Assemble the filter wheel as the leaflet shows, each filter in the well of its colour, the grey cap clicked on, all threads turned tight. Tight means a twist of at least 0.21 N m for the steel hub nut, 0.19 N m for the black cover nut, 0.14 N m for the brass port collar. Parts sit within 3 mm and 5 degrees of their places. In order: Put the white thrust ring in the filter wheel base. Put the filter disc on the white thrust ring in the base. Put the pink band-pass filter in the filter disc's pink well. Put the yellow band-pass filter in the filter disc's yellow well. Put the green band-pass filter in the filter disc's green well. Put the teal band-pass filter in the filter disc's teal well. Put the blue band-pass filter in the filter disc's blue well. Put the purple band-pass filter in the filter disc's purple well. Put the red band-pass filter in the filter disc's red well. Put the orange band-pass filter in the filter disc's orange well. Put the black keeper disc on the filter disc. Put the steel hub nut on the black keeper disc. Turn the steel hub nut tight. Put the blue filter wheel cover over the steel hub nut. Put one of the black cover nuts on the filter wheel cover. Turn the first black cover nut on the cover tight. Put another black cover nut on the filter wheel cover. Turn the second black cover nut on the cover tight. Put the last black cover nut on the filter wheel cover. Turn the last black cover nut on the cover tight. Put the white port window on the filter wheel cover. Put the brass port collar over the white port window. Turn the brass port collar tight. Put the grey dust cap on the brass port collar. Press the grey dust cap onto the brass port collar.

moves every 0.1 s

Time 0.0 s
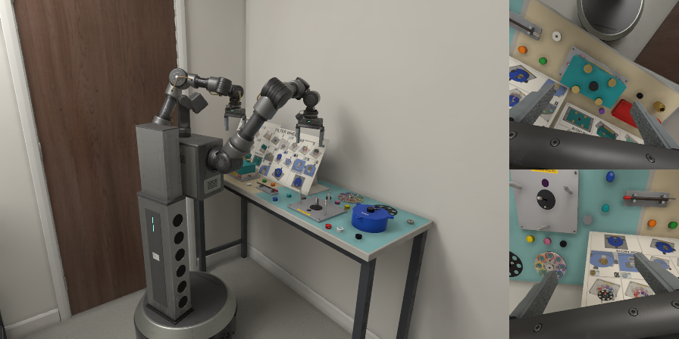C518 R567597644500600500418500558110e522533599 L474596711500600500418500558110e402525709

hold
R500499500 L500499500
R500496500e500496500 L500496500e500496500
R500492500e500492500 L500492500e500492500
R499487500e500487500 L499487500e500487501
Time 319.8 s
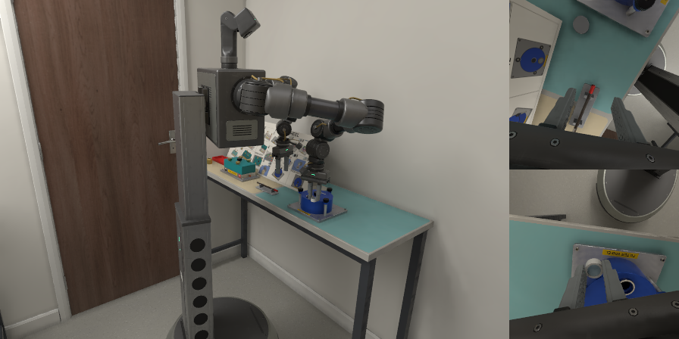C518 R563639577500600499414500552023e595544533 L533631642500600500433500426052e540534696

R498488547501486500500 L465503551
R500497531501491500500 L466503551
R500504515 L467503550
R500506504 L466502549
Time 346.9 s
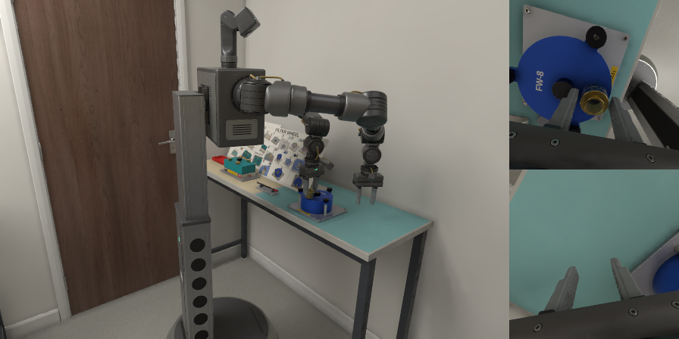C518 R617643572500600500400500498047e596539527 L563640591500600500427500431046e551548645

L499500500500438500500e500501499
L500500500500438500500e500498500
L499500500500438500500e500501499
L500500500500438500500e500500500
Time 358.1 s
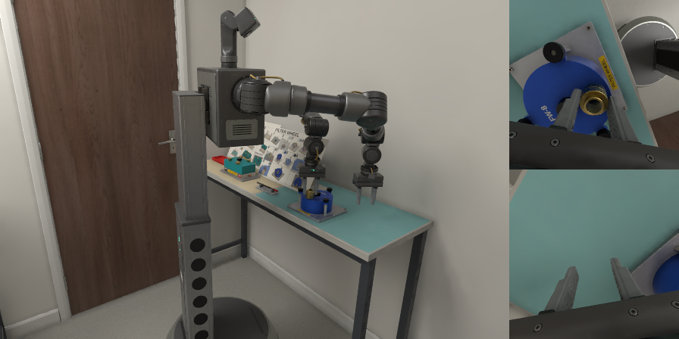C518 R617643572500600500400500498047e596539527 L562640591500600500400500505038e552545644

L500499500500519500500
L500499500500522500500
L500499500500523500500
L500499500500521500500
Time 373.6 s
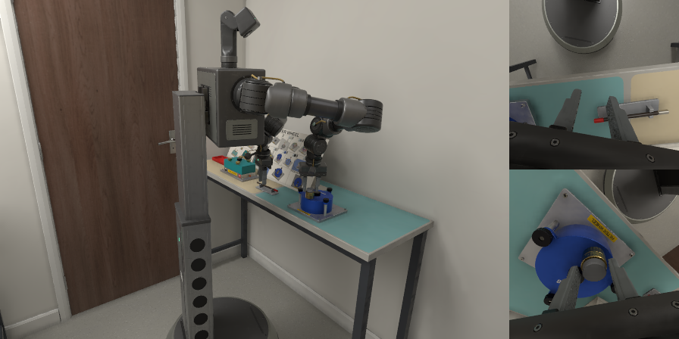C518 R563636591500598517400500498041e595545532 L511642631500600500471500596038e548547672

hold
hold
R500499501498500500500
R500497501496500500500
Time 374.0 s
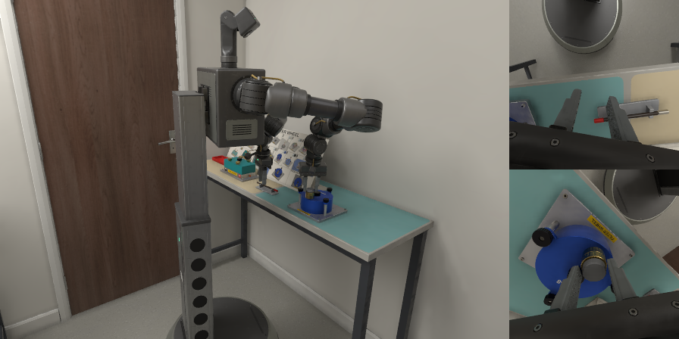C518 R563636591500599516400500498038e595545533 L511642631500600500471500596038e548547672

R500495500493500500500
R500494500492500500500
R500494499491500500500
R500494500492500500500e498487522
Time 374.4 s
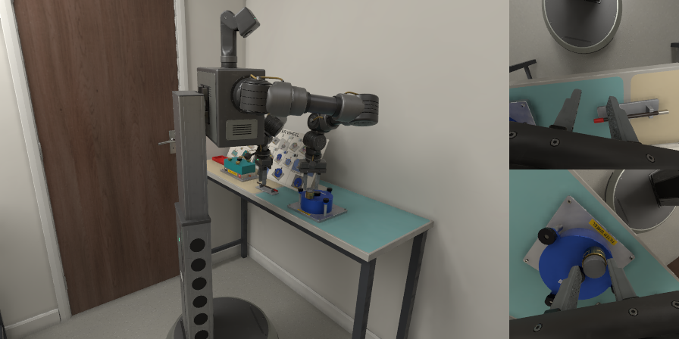C518 R563634591500600506400500498038e595542540 L511642631500600500471500596038e548547672

R500495500492500500500e498484522
R500497499
hold
hold
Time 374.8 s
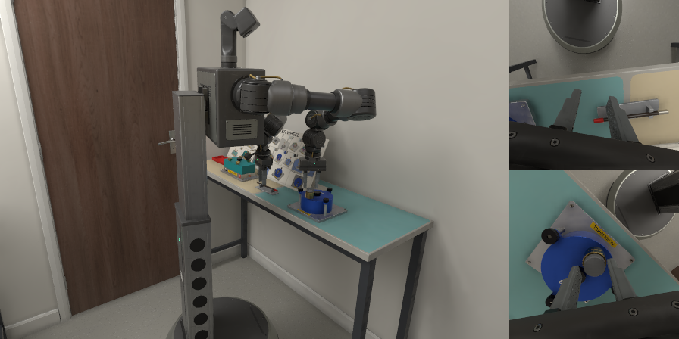C518 R563633591500600500400500498038e594538546 L511642631500600500471500596038e548547672

R500500500500500500475
hold
hold
hold
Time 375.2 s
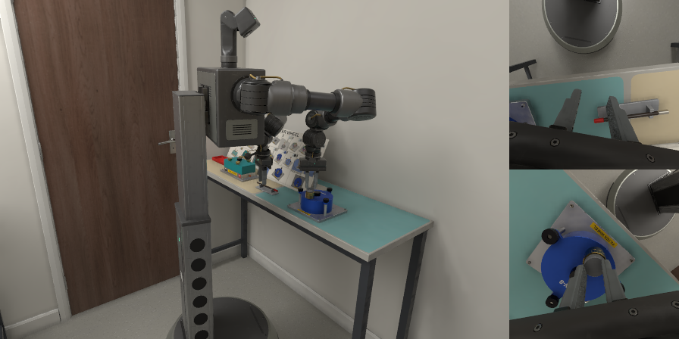C518 R563633591500600500400500498016e594538546 L511642631500600500471500596038e548547673

hold
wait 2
R500502499
R500504500
R500506500
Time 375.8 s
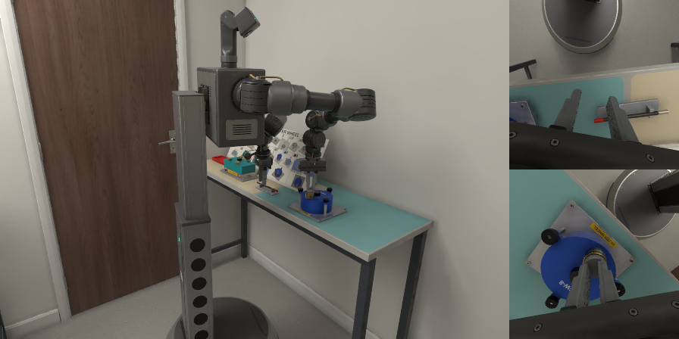C518 R563634591500600500400500498013e594538546 L511642631500600500471500596038e548547673

R499506500
R499507500
R499509500
R499511499
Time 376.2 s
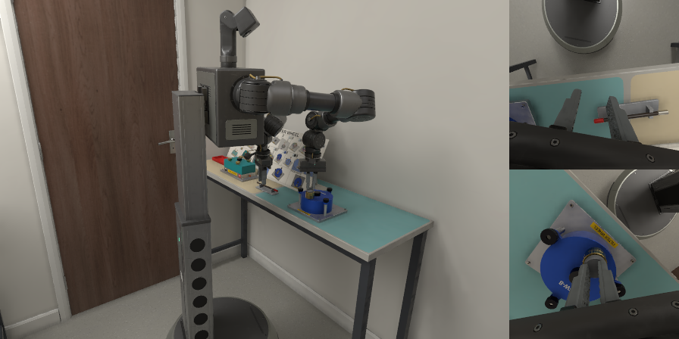C518 R563634591500600500400500498013e594539547 L511642631500600500471500596038e548547673

R499513499
R499515499
R499517499
R501501500
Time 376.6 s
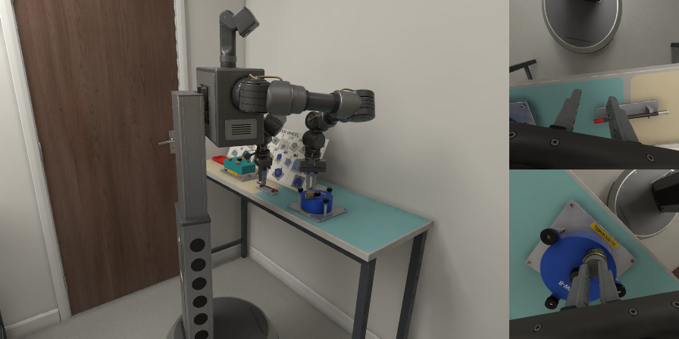C518 R563634591501600500400501498013e594539546 L511642631500600500471500596038e548547673

R500500500
R500501500
hold
hold
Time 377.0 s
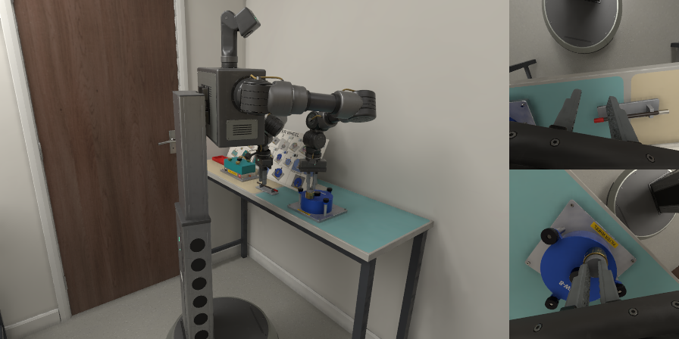C518 R563634591500600500400500498013e594539546 L511642631500600500471500596038e548547673

hold
R497498499
R497495499500500501530
hold
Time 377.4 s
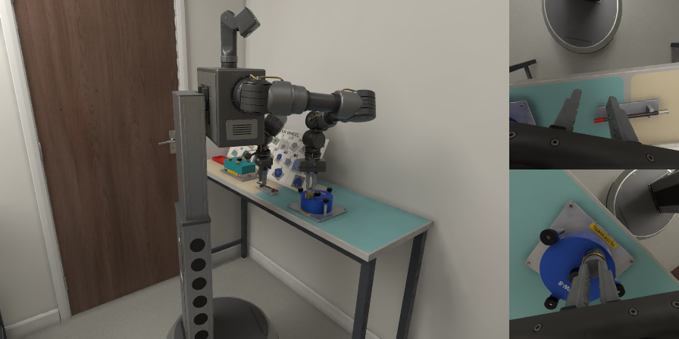C518 R562633591500600500400500498014e594539546 L511642631500600500471500596038e548547672

R499497500500500500500
hold
hold
R500500500
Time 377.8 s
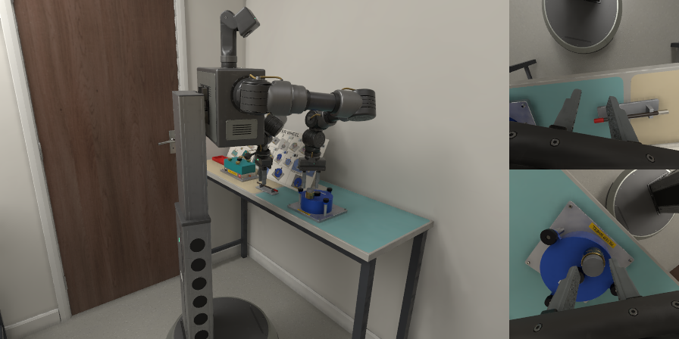C518 R562633591500600500400500498043e594538546 L511642631500600500471500596038e548547672

R500501500
R500503500
R500506500
R499508500
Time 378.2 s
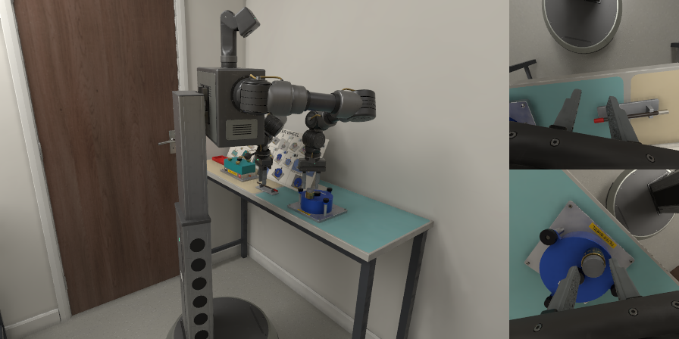C518 R562634591500600500400500498043e594539546 L511642631500600500471500596038e548547673

R499509500
R500506500
hold
hold
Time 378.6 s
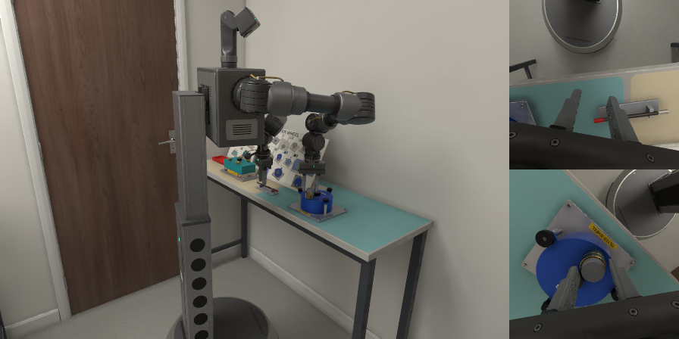C518 R562636591500600500400500498043e593541546 L511642631500600500471500596038e548547673

R500500499500500500482
hold
hold
hold
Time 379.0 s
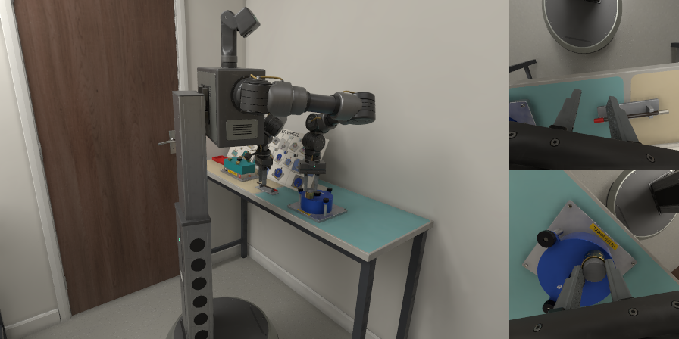C518 R563636591500600500400500498032e594541546 L511642631500600500471500596038e548547673

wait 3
R498499500500500500490
R498498500
hold
hold
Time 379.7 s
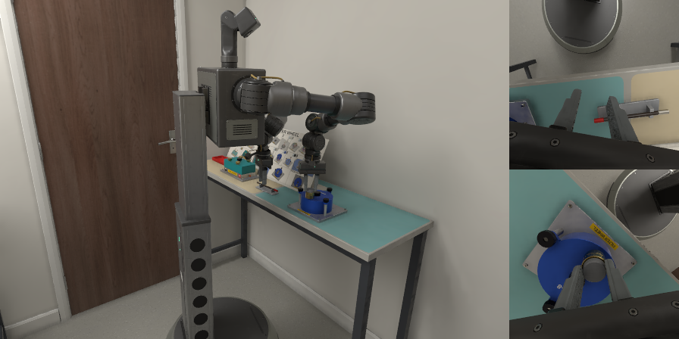C518 R563636591500600500400500498031e593541546 L511642631500600500471500596038e548547673

hold
hold
hold
R499500500 B500500500
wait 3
R500500500
hold
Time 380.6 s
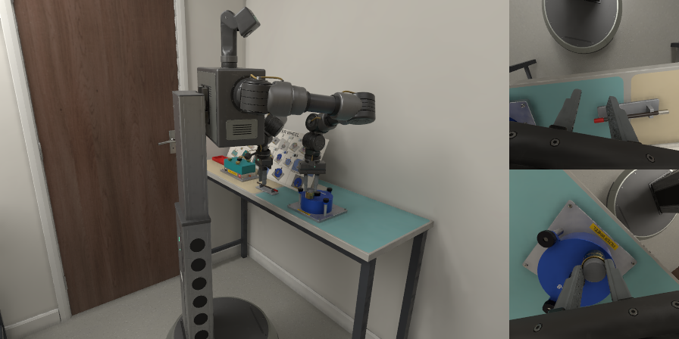C518 R563636591500600500400500498031e593541546 L511642631500600500471500596038e548547673

hold
hold
R500500500500500500510
R500500500500500500508
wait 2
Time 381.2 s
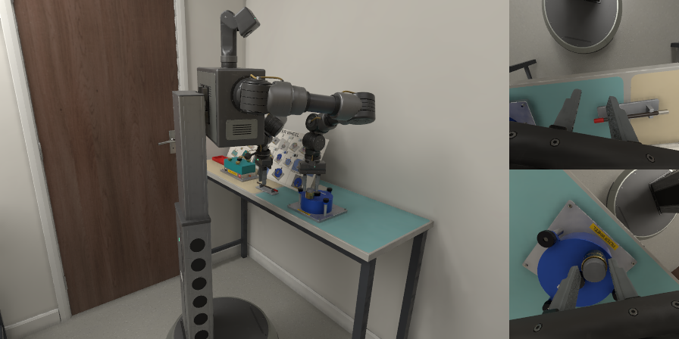C518 R563636591500600500400500498039e594541546 L511642631500600500471500596038e548547673

R500498500
R499492499
R501485496
R508479488
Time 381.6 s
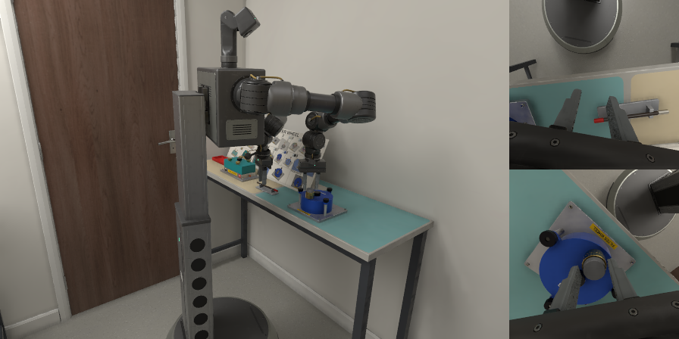C518 R562634590500600500400500498039e594539546 L511642631500600500471500596038e548547673

R516475478500500500521
R522473468
R526472463e505463455 L500500499
R528470461e501459454
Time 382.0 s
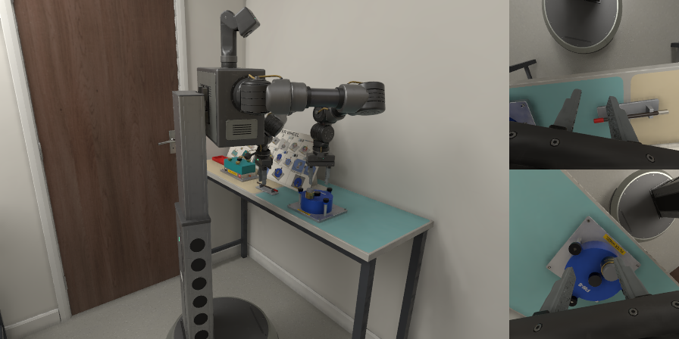C518 R570623580500600500400500498060e596529532 L511642631500600500471500596038e548547673

R527470463e498463453
R525471464e495472452
R524473466
R520479473
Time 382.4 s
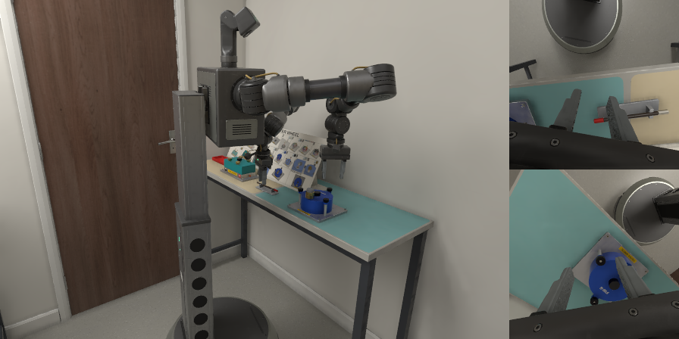C518 R581612566500600500400500498060e595516513 L511642631500600500471500596038e548547673

R514485481
R507492491
hold
hold
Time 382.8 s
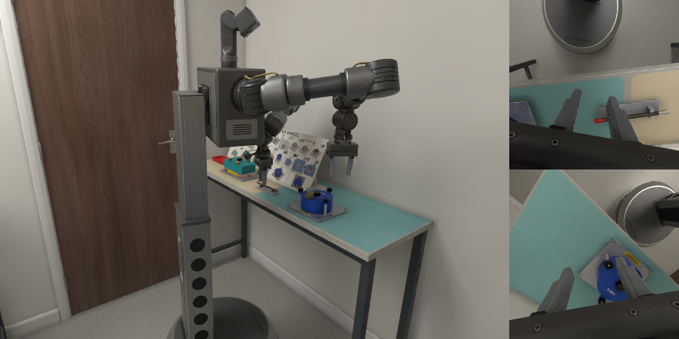C518 R584608561500600500400500498060e594514506 L511642631500600500471500596038e548547673

hold
hold
R500500499
hold
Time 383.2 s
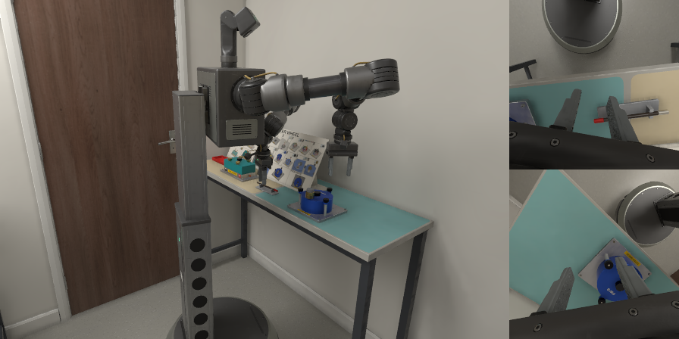C518 R584608561500600500400500498060e594514507 L511642631500600500471500596038e548547673

hold
hold
hold
hold
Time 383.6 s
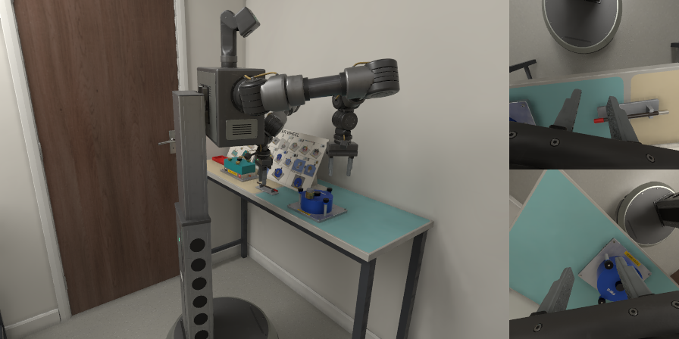C518 R584608561500600500400500498060e594514507 L511642631500600500471500596038e548547673

hold
hold
hold
hold
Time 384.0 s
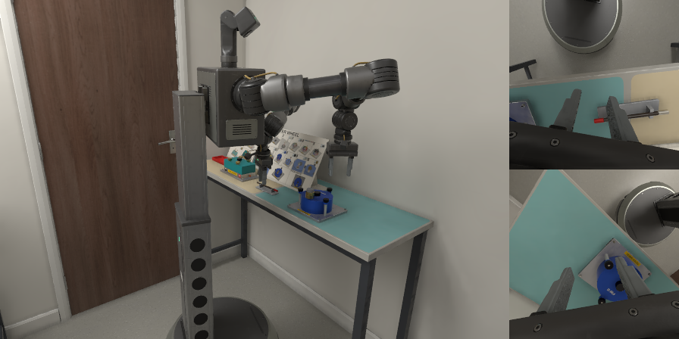C518 R584608561500600500400500498060e594514507 L511642631500600500471500596038e548547673

hold
hold
hold
hold
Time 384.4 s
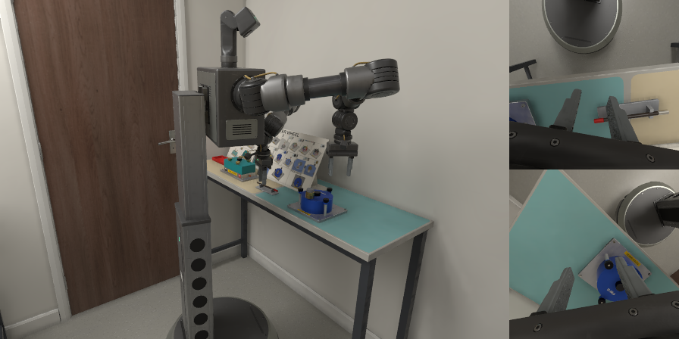C518 R584608561500600500400500498060e594514507 L511642631500600500471500596038e548547673

done
